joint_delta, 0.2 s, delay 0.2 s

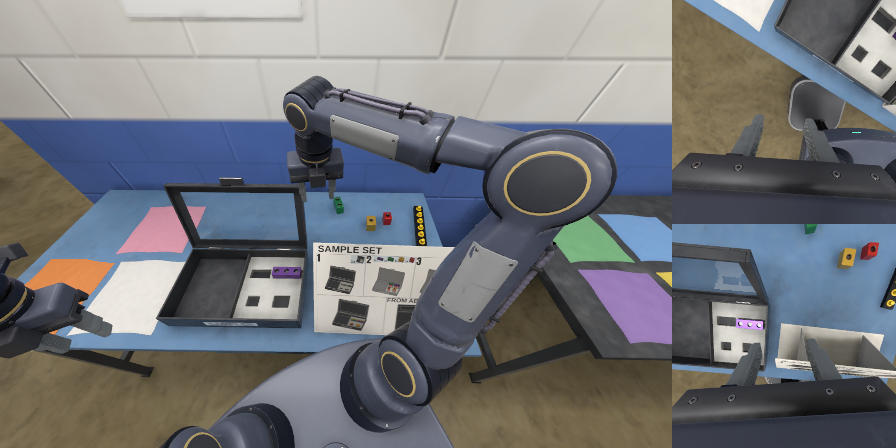R joints -6 13 23 88 -30 84 46, 441 -158 382, 16 -5 -99, -26 -97 0, 55. L joints 16 -9 10 107 -18 81 -3, 316 322 332, 0 0 -100, 1 -100 0, 50. Torso joints 587. Base. Head -24 49. Camera 43 -31 748, 60 -27 -75, -40 -91 0

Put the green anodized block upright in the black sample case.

R507499496503495489490500 B500500500 E499500
